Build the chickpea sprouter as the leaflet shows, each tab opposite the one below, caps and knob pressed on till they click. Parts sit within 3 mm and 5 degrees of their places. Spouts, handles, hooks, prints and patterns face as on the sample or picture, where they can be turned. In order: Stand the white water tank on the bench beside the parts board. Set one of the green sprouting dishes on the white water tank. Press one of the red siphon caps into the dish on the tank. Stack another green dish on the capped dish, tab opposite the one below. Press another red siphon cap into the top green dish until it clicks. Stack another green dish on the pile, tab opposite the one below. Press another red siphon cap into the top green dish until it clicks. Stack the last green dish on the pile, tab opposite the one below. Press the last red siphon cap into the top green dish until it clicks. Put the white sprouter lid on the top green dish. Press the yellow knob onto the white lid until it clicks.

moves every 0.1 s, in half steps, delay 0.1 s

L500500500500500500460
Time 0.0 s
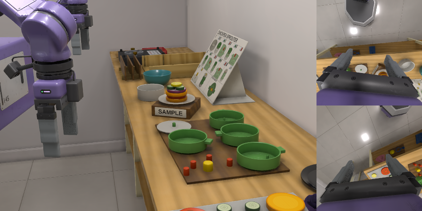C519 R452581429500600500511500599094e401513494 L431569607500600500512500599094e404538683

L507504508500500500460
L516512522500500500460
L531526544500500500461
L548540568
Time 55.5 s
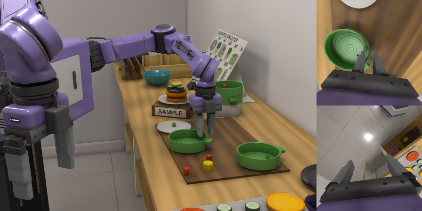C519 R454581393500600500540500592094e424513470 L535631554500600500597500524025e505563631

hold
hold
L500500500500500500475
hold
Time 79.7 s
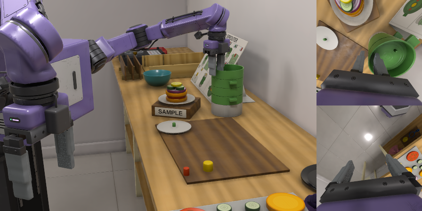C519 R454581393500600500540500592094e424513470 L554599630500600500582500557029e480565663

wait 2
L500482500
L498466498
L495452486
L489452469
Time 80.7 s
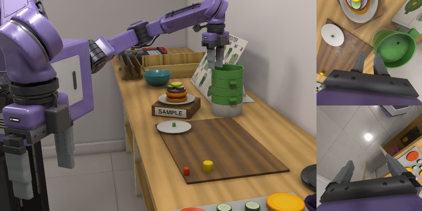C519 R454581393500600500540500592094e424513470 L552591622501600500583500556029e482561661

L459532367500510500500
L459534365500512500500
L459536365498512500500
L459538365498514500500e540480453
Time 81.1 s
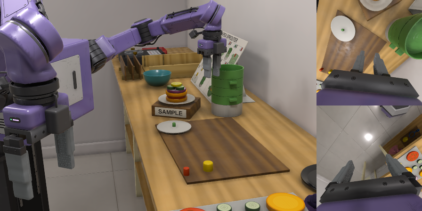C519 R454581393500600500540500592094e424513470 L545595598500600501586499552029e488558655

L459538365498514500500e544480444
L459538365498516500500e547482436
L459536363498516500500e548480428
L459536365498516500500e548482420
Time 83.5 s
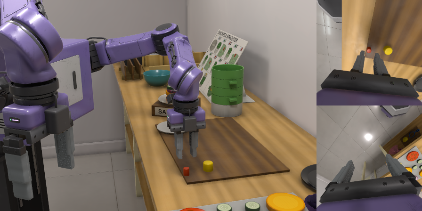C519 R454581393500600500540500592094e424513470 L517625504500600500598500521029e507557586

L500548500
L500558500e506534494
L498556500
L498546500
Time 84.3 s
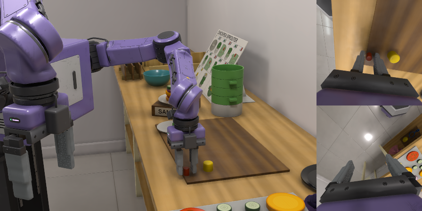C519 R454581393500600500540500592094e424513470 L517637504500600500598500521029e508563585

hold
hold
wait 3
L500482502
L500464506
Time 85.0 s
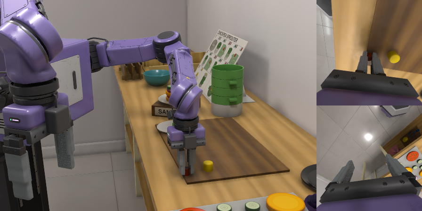C519 R454581393500600500540500592094e424513470 L517637504500600500598500521015e508563585

L508440527
L518428555e505462560
L531428588e507464590
L539434613e505470612
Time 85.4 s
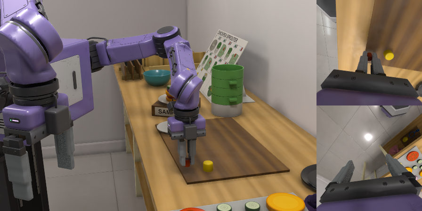C519 R454581392500600500540500592094e424513470 L518629507501600500598499521015e508559589

L544442629e500478622
L545448635e492482625
L545454639e486492624
L547456639e477494620
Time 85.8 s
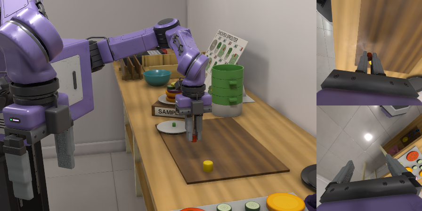C519 R454581393500600500540500592094e424513470 L525618529501600499598500521015e508554613

L547456639e471500617
L547456639e466504607
L547456639e462508601
L547456639e457510596
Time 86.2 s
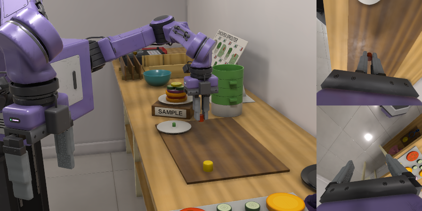C519 R454581393500600500540500592094e424513470 L533611551500600499598500521015e503554632

L547456639e455512588
L547456639e454514580
L547456641e455514570
L549456641e457514562
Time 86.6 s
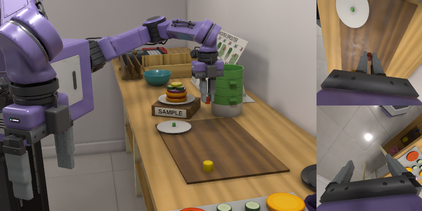C519 R454581393500600500540500592094e424513470 L540604573500600499598500521015e496557646

L547456641e460516553
L547458641e463514545
L547458639e469514537
L547458639e476514528
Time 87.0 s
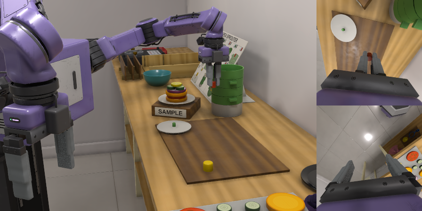C519 R454581393500600500540500592094e424513470 L548597595500600499598500521015e489559654

L549456639e480508522
L549456641e485504515
L547456641
L547458641
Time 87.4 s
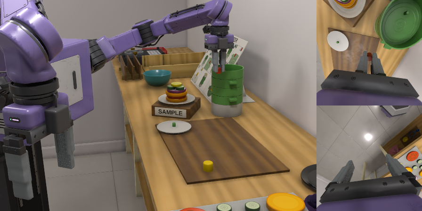C519 R454581393500600500540500592094e424513470 L555590615500600499598500521015e487560657

L545468635
L544482627
L534506602
L524526572
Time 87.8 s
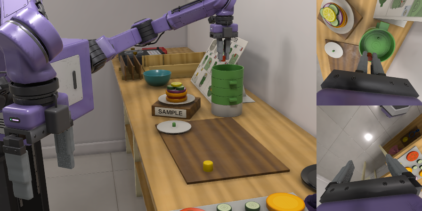C519 R454581393500600500540500592094e424513470 L562585636500600499598500521015e486559657

L513530541
L506524520
hold
hold
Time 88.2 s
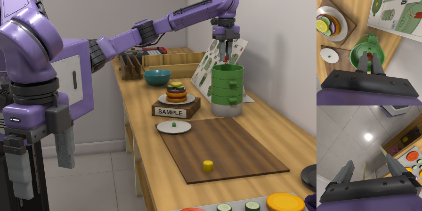C519 R454581393500600500540500592094e424513470 L566589646500600500598500521015e487560657

hold
hold
L500516500
L500532498
L500544498
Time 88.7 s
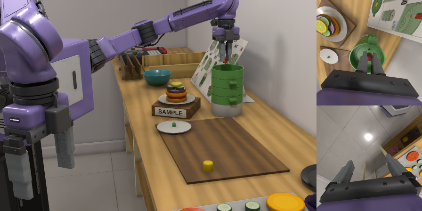C519 R454581393500600500540500592094e424513470 L565590646500600500598500521015e486561658

L500546498
L500542500
L500538500
L500534500
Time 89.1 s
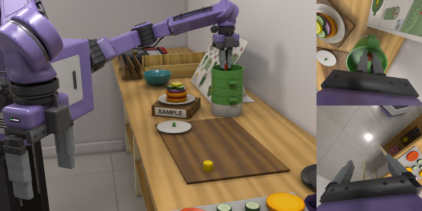C519 R454581393500600500540500592094e424513470 L566598646500600500598500521015e485563659

L500532500
L500532500
L500538500
hold
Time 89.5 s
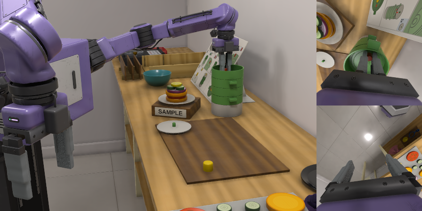C519 R454581392500600500540500592094e424513470 L566600646501600500598499521015e485564659

L500536500
L500520502
L500504502
L500496502
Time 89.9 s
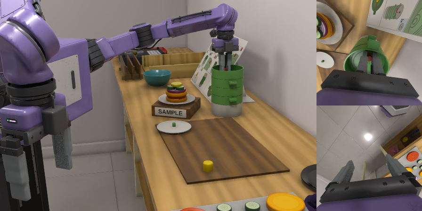C519 R453582392500600500540499592094e424513470 L565600646501600500598499521015e485564659

L500492500
L500490500
hold
hold
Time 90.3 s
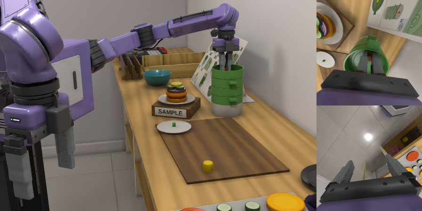C519 R454581393500600500540500592094e424513470 L566600646500600500598500521015e485564659

hold
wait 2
L498502502
L498506502
hold
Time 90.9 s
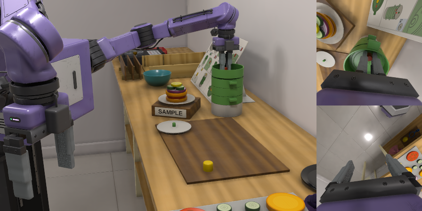C519 R454581393500600500540500592094e424513470 L566599646500600500598500521015e485564659

L500506502500500500510
L500502500
hold
hold
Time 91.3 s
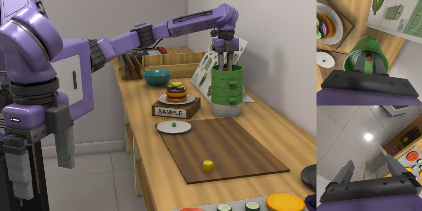C519 R454581393500600500540500592094e424513470 L565600646500600500598500521025e485564659

L500496500
L500484500
L498464500
L494444494e506490494
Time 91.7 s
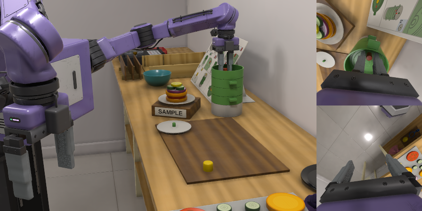C519 R454581393500600500540500592094e424513470 L565599646500600500598500521025e485564659

L483430483
L461436461
L439452439
L419480418
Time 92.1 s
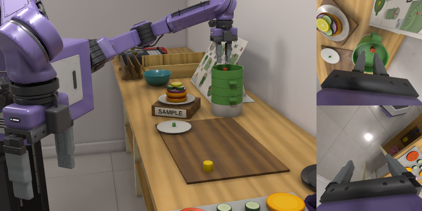C519 R454581393500600500540500592094e424513470 L561588641501600500598499521025e484562660

L406506407
L402532401
L402550403
L406564405
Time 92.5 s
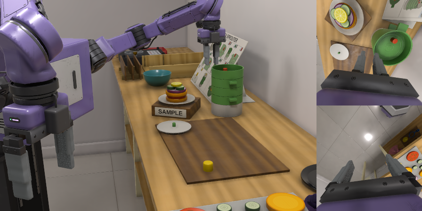C519 R454581393500600500540500592094e424513470 L546590626501600500598499521025e478566665

L408572407
L408578409
L411582411
L411584411
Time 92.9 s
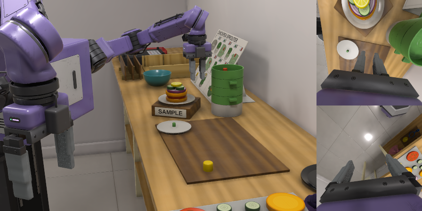C519 R454581393500600500540500592094e424513470 L533601613501600501598499521025e474570667

L413584413
L415584416
L424582422
L437574437
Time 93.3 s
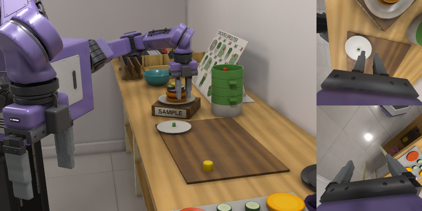C519 R454581393500600500540500592094e424513470 L518616598501600501598499521025e473572668

L454562453
L472544474
L487526487
hold
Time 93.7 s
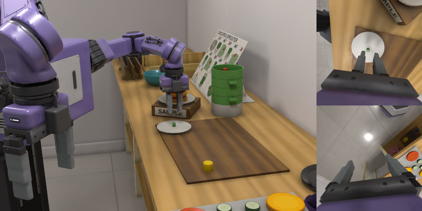C519 R454581393500600500540500592094e424513470 L512624592500600500598500521025e475572667

hold
hold
hold
L498512500
L498526500
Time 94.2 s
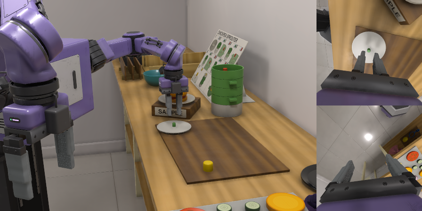C519 R454581393500600500540500592094e424513470 L512625592500600500598500521025e475572667

L498544500
L498552500
L498550500
L498540500
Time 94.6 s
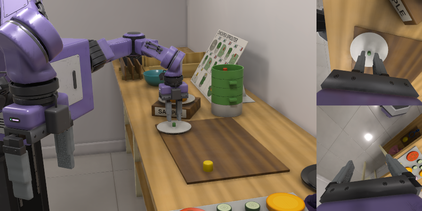C519 R454581393500600500540500592094e424513470 L512631592500600500598500521025e475573667

L500524500
L500512500
hold
L500502500500500500475
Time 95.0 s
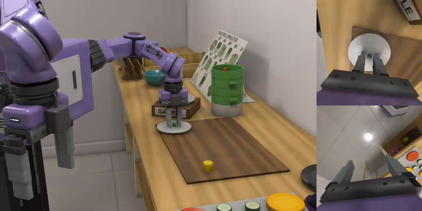C519 R454581393500600500540500592094e424513470 L512636592500600500598500521025e475573667

L500500500
hold
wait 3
L500484500
L502466502
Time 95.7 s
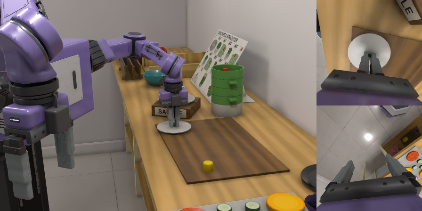C519 R454581393500600500540500592094e424513470 L512635592500600500598500521010e475573667

L509436507
L517414517
L532394528
L545386537
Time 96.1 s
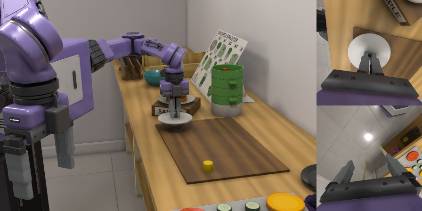C519 R454581393500600500540500592094e424513470 L514623594500600500598500521010e474573668

L554384544
L558384550
L562386553
L567390557
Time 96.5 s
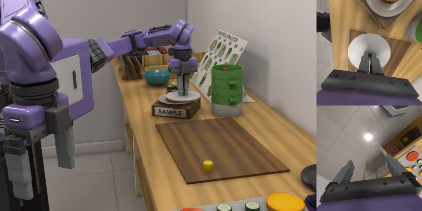C519 R454581393500600500540500592094e424513470 L523604601500600500598500521010e475570667

L573400562
L580410568
L588426573
L595440579e528474478
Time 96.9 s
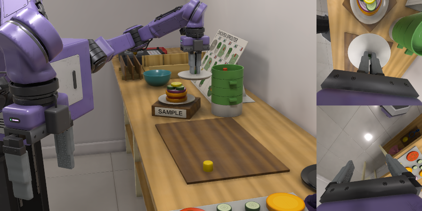C519 R454581393500600500540500592094e424513470 L535589612500600499598501521010e478565664

L601460584
L603476588
L603492588
L599502586
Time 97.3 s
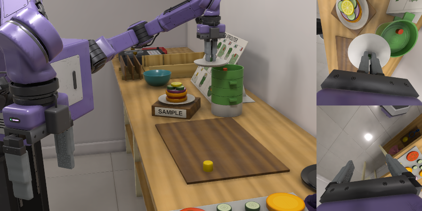C519 R454581393500600500540500592094e424513470 L550583624499600499598501521010e482562661

L588510577
L573516562
L552520544
L532522526
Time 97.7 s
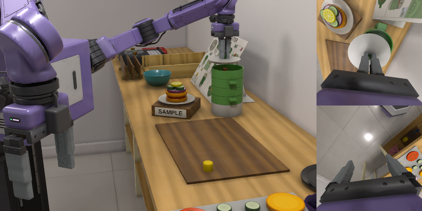C519 R454581393500600500540500592094e424513470 L565585637499600499598501521010e488559655

L515516513
hold
hold
hold
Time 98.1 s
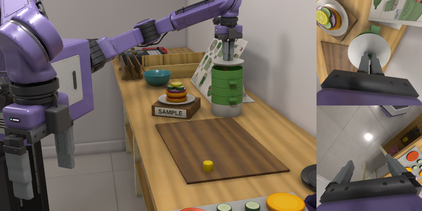C519 R454581393500600500540500592094e424513470 L567587638500600500598500521010e489559655

L500514500
L500526500
L498534500
L498530500
L498520500
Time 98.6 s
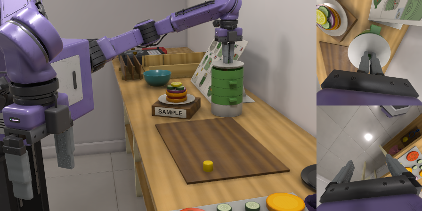C519 R454581393500600500540500592094e424513470 L567591638500600500598500521010e488561656

L500510500500500500531
hold
hold
hold
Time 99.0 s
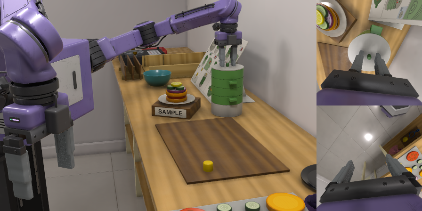C519 R454581393500600500540500592094e424513470 L567593638500600500598500521041e488561656

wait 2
L500482500
L500464498
L497446490
L494442478
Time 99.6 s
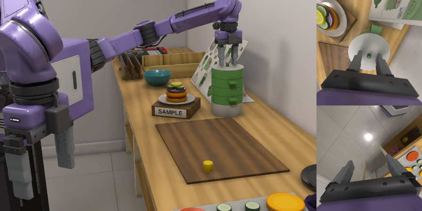C519 R454581393500600500540500592094e424513470 L567590638500600500598500521041e489560655

L486456449
L478478420e507490491
L469504390e506502496
L466524372
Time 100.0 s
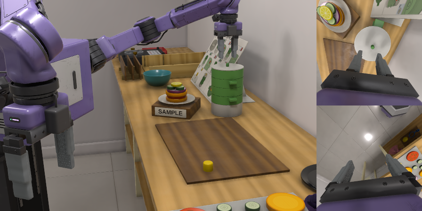C519 R454581393500600500540500592094e424513470 L564583630500600500598500521041e489558653

L463538362
L463544361
L463546359
L463546361
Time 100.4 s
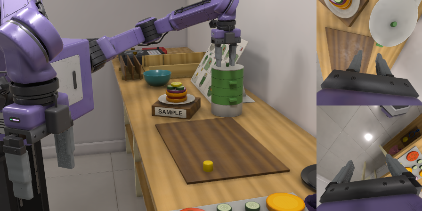C519 R454581393500600500540500592094e424513470 L559589608500600501598500521041e492557651

L463548361e531500461
L461548361
L463546359
L463546359
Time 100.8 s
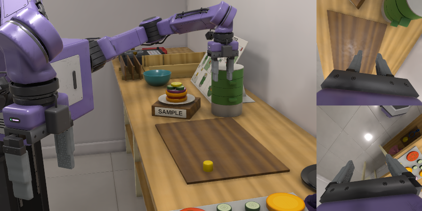C519 R454581393500600500540500592094e424513470 L553596585500600501598500521041e497557644

L463546361e540494429
L461548361e540498423
L463546361e539500415
L463546359e537500407
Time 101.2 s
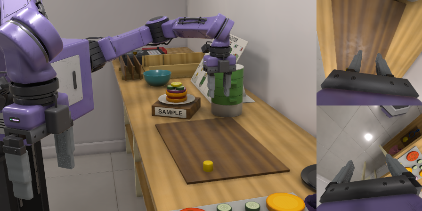C519 R454581393500600500540500592094e424513470 L546604563500600501598500521041e503555632

L465546358e532502401
L463546359e528504393
L463548359e523508386
L463546361e517512382
